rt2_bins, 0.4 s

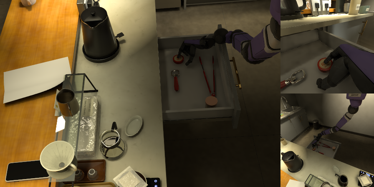R 465 287 25, -35 53 -77, 82 57 2, 32, tips 15 3 122, 21 64 123, 6 36 87, -8 31 78, -18 32 70. Base. Camera -871 398 1403, 63 6 -78, -1 -100 -8

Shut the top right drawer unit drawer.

0 127 128 136 128 128 128 180 128 128 128 129 126 127 128 128 128 128 128 128 128 128 128 128 128 128
